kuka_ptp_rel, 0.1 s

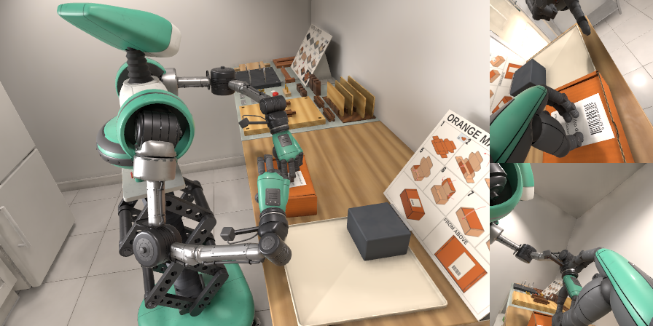R joints -17 21 52 108 142 -100 -56, 255 -348 1062, 23 91 -34, 29 27 92, 78, tips 15 0 125, 24 93 126, 7 93 125, -10 40 66, -21 39 60. L joints 87 -4 -88 80 87 -57 -10, 364 -247 967, 1 5 -100, 5 100 5, 23, tips 15 -28 124, 23 -65 125, 6 -65 125, -10 -40 66, -22 -39 60. Torso joints 286. Base. Camera 35 -992 1549, 23 81 -54, 93 -34 -12

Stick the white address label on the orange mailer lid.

R: PTP_REL {A1 -0.06, A2 -0.06, A3 0.04, A4 0.10, A5 0.02, A6 0.00, A7 0.01}
R: GRIP(78.3)
L: PTP_REL {A1 0.33, A2 0.32, A3 0.26, A4 0.77, A5 0.00, A6 -0.30, A7 0.53}
L: GRIP(24.6)
